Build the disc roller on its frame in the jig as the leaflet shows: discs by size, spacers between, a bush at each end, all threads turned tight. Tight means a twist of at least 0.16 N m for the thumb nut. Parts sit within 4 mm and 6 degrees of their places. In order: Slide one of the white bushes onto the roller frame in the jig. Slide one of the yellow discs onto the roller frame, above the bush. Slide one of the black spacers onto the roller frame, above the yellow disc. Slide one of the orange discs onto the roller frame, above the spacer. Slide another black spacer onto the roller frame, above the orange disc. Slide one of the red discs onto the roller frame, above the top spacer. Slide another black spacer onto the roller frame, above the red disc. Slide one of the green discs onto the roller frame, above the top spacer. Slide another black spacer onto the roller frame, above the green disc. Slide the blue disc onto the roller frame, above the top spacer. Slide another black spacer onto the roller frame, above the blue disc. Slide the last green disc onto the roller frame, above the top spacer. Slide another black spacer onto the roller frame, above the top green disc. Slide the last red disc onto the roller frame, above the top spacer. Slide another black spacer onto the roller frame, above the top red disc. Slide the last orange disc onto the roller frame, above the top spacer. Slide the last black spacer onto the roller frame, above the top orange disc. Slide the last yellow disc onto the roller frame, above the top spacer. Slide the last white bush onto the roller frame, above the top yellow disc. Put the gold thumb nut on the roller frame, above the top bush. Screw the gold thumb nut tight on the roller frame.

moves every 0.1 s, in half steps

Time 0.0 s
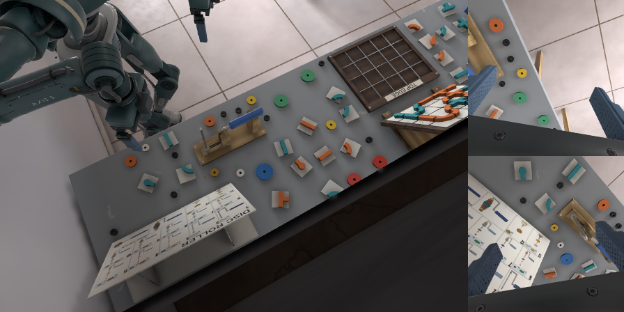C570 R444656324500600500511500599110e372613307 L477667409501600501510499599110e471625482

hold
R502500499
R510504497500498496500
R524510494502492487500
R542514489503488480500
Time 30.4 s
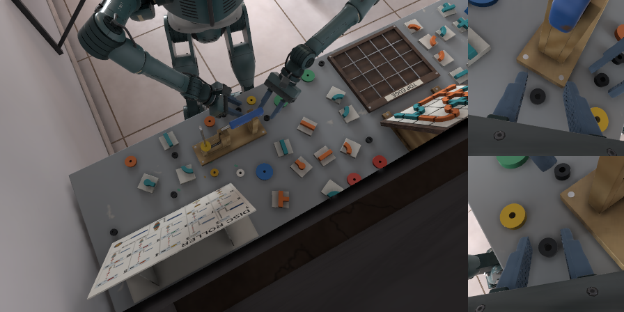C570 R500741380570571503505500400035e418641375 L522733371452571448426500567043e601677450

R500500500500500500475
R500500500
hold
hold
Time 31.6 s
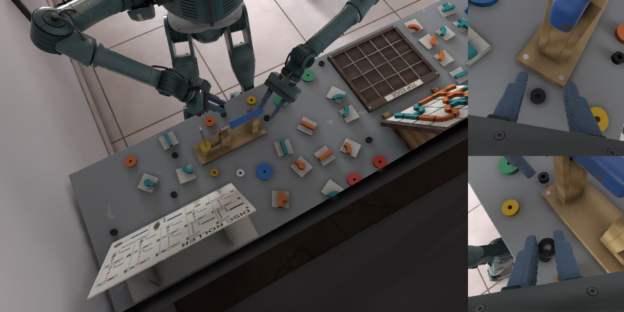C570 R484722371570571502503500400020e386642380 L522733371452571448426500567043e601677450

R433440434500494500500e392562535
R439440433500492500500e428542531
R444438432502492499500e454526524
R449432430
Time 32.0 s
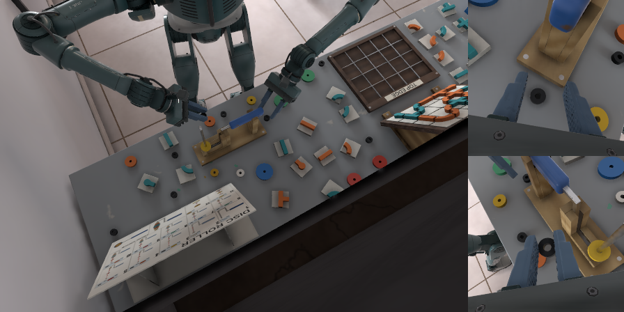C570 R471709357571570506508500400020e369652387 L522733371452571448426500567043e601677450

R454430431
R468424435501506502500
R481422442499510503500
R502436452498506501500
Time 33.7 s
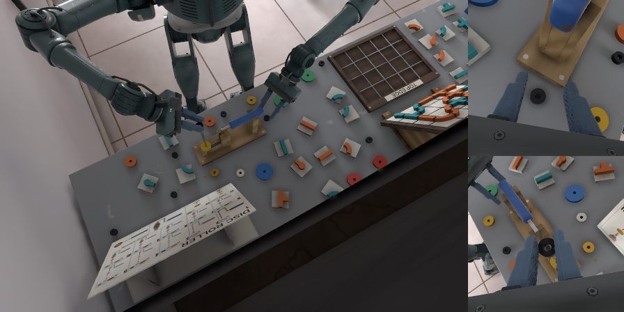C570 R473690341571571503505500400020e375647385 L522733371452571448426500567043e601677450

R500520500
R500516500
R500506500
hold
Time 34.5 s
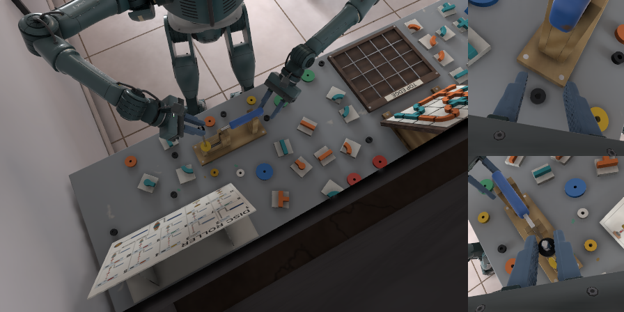C570 R473699341571571503505500400020e375650384 L522733371452571448426500567043e601677450

R498578501
R501590502
R501594502e507534487
R500588500
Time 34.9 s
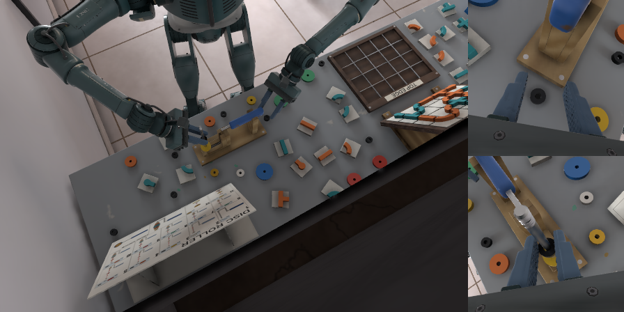C570 R473717341571571503505500400020e375657381 L522733371452571448426500567043e601677450

R501572502
R498556501
R499536503
R501518502
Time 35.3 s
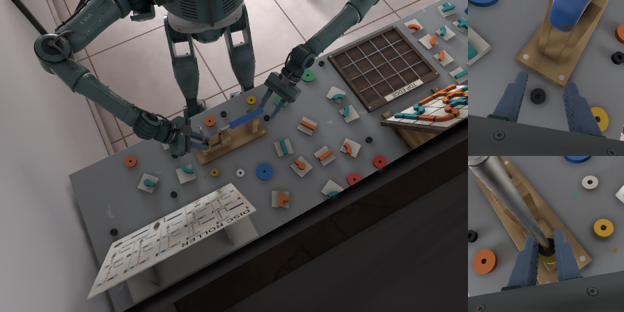C570 R473728341571571503504499400020e376663379 L522733371452571448426500567043e601677450

R501506502500498500512
hold
R500500500
hold
R497498499
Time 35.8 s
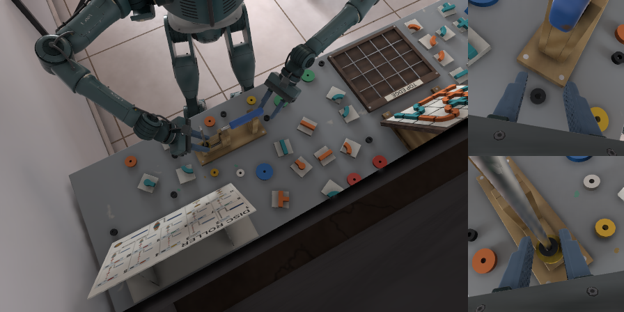C570 R473728341571571503505500400032e377663379 L522733371452571448426500567043e601677450

R485490501
R472482508
R465480532500502500500
R468486560500502500529
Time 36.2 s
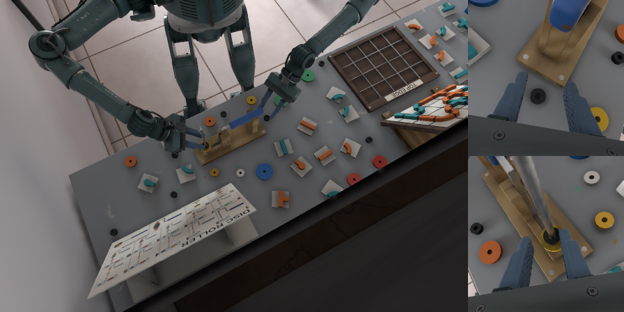C570 R469725343571571503505500400032e372662383 L522733371452571448426500567043e601677450

R486496580e464476530
R506506588
R525522582
R535536570e518500486
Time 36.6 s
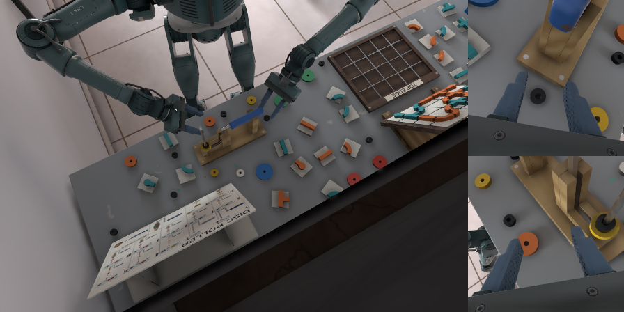C570 R469726360571571502504499400061e367657387 L522733371452571448426500567043e601677450

R534536552e524512481
R526528536e517514484
R515516519e509508491
Re503502496
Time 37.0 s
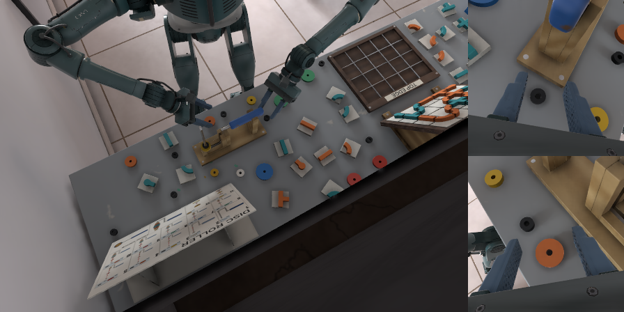C570 R474732369571571503504500400061e371659383 L522733371452571448426500567043e601677450

R501500502
hold
hold
R500514500
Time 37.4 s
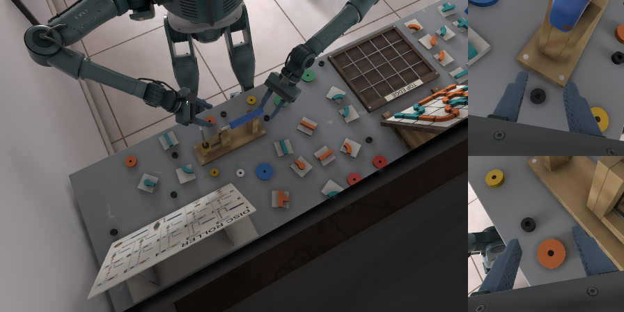C570 R475733369571571503504500400061e371659383 L522733371452571448426500567043e601677450

R498526501
R498536501
R498534501500500500493
R501528502
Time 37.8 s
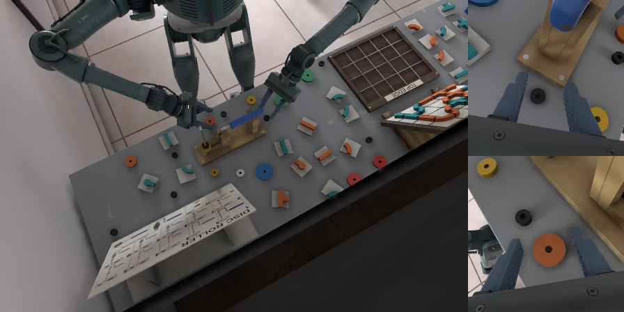C570 R474739369571571503504500400054e372662382 L522733371452571448426500567043e601677450

R501520502
R500510500
hold
hold
R500500500500500500475
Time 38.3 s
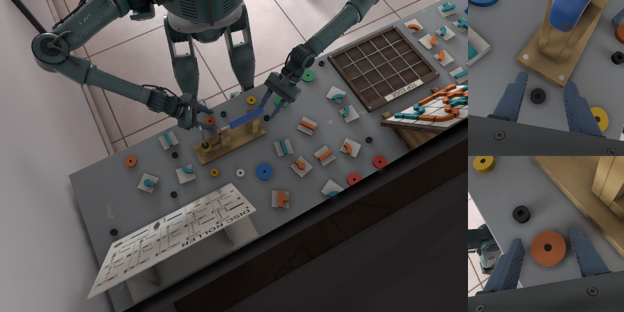C570 R475741369571571503504500400054e373664381 L522733371452571448426500567043e601677450

hold
hold
hold
hold
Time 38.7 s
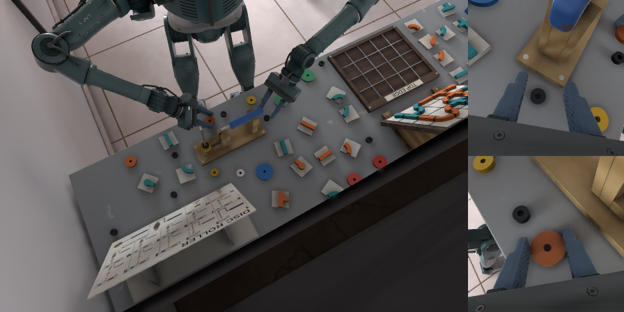C570 R475741369571571503504500400039e373664381 L522733371452571448426500567043e601677450

hold
R500498500
R499482498
R497460495
R491438482
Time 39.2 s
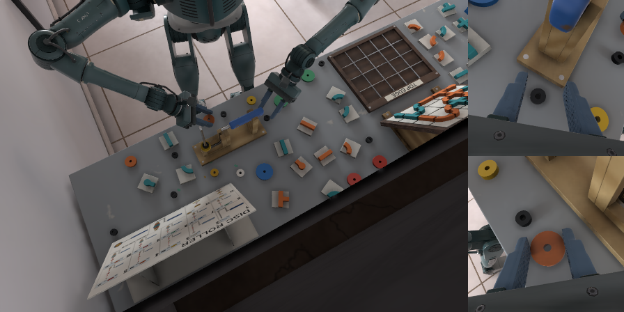C570 R474736368571571503504500400039e372662382 L522733371452571448426500567043e601677450

R486426469
R480420458e472486524
R476418451e475484522
R476416450e483484518
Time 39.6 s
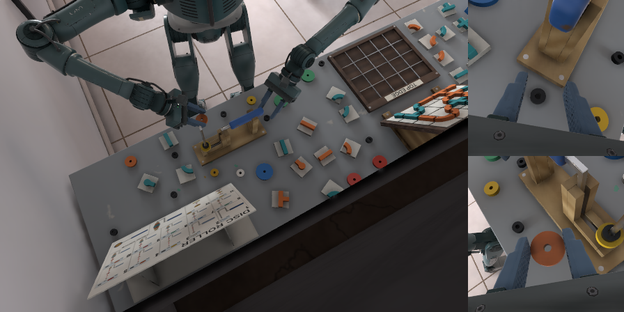C570 R470719359571571503504500400039e366659387 L522733371452571448426500567043e601677450

R477416449e490480515
R477414449
R479414448
R484420448
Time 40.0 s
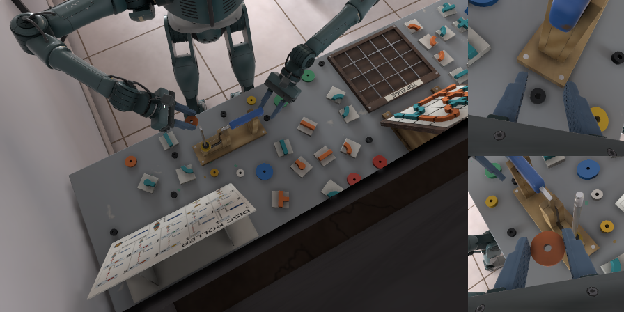C570 R465701349571571503505500400039e364655390 L522733371452571448426500567043e601677450

R490426447
R499440455
R505456466
R506476481500500500500
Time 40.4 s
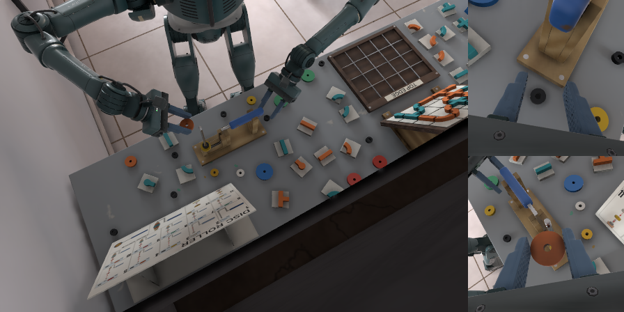C570 R464690341571571503505500400039e368652388 L522733371452571448426500567043e601677450

hold
hold
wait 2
R519502501
R537502501
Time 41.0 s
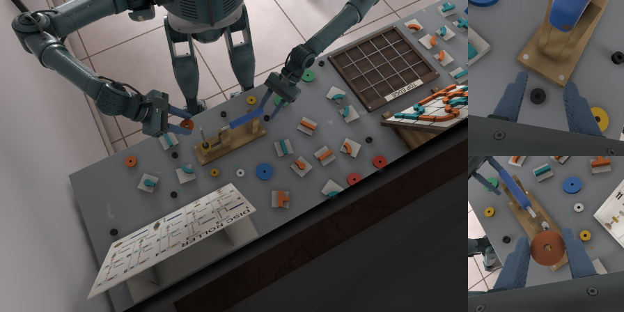C570 R466689340571571503505500400039e369652387 L522733371452571448426500567043e601677450

R544502502
R537502501
R522502502
R512504501e509494495
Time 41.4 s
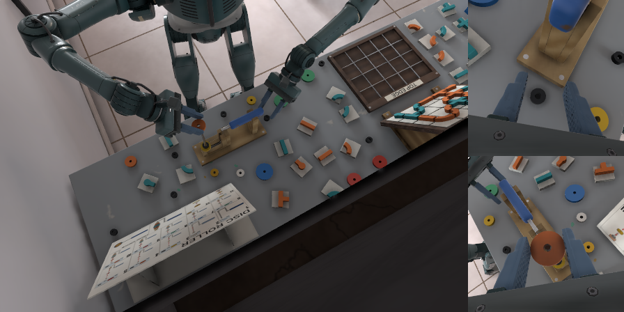C570 R473690341571571503505500400039e374651384 L522733371452571448426500567043e601677450

R503514501e504496498
R500520500
R500516500
R500506500
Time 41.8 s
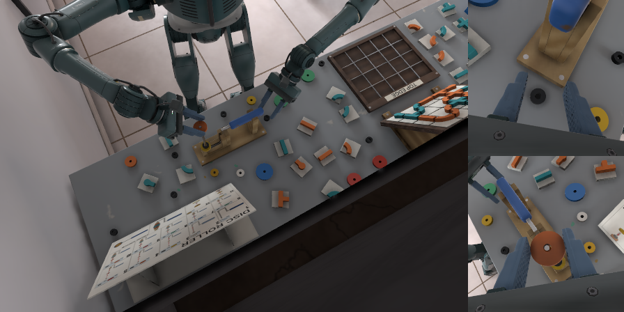C570 R474693341571571503505500400039e374651383 L522733371452571448426500567043e601677450

hold
hold
R500518500 L500506500
R500540500 L502512499
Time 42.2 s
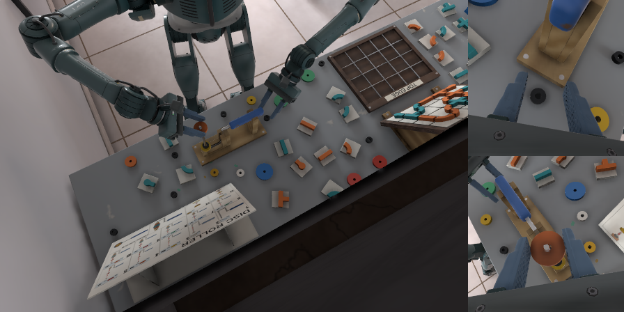C570 R474695341571571503505500400039e374651383 L522734371452571448426500567043e601677450

R500562500 L502518499
R498574501 L501520497
R498588501 L501520497
R498592501 L504520498
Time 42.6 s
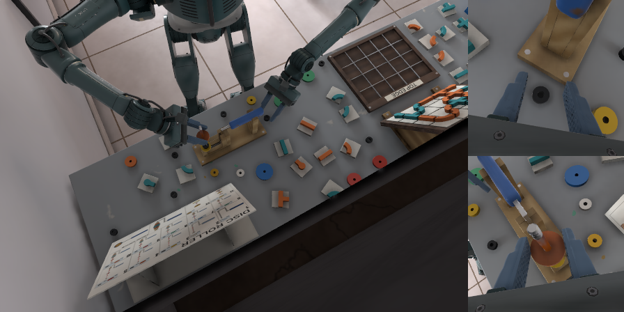C570 R474712341571571503505500400039e374658382 L523738371452571448426500567043e601679449

R500582500 L502520499
R501568502e509526491 L502518499
R500550500e508514494 L500514500
R498532501 L500512500500500500492
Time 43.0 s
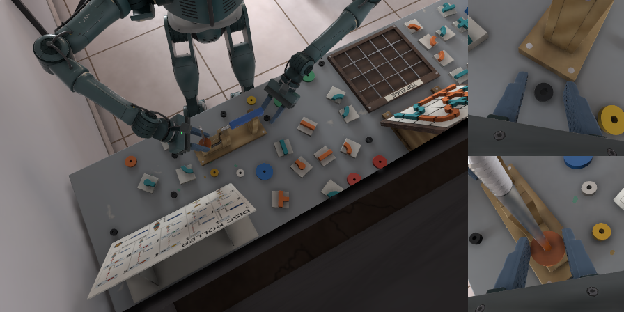C570 R473725341571571503505500400039e375664380 L523741371452571448426500567042e601680449

R498516501 L500508500
L500506500
R501502502
hold
hold
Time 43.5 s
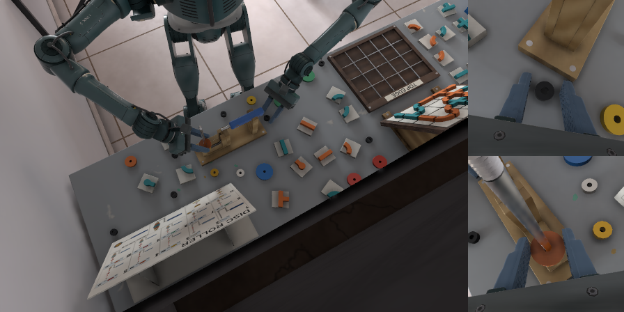C570 R473726341571570503504500400039e376665380 L523743371452571448426500567035e601681449

R501502502501500502511 L500500500500500500475
hold
hold
hold
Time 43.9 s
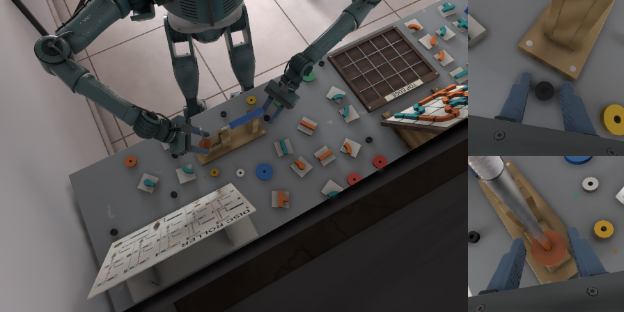C570 R474726341570571503504500400050e376664380 L523743371452571448426500567035e601681449

hold
hold
hold
hold
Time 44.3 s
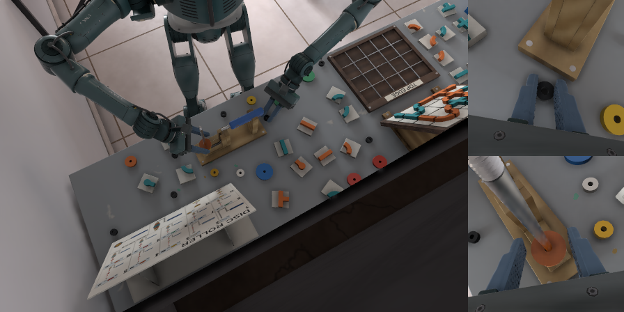C570 R474726341570571503504500400050e376664380 L523743371452571448426500567019e601681449

R497498499 L500496500
R481492499 L499476503500498500500
R460488497500500500493 L493450508500494500500e504480507
R435500494 L480428517500484500500e503480505
